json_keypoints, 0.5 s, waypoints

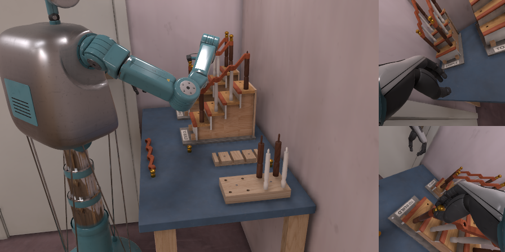R 474 -317 1157, 0 0 -100, 66 75 0, 10, tips 15 33 124, 24 58 126, 6 59 125. L 462 61 1061, 6 -2 -100, -96 26 -6, 25, tips 15 -27 124, 24 -66 125, 6 -67 125. Base. Camera -644 -1141 1597, 71 57 -42, 61 -79 -4
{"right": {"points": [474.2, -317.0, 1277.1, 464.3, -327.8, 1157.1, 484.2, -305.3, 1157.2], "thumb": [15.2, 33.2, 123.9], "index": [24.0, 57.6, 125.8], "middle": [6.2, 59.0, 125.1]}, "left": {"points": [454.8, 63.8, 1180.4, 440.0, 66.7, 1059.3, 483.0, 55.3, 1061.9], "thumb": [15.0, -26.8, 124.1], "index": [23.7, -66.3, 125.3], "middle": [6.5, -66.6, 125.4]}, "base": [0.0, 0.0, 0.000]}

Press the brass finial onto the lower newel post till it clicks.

{"right": {"points": [469.6, -315.2, 1277.1, 464.8, -323.7, 1157.1, 478.1, -308.7, 1157.2], "thumb": [15.9, 42.2, 121.3], "index": [23.0, 53.5, 124.1], "middle": [6.0, 54.4, 123.1]}, "left": {"points": [454.3, 64.1, 1180.6, 439.3, 67.1, 1059.4, 482.7, 55.6, 1062.1], "thumb": [14.8, -26.5, 124.2], "index": [23.2, -66.2, 125.3], "middle": [6.5, -66.7, 125.4]}, "base": [0.0, -0.1, 0.000]}
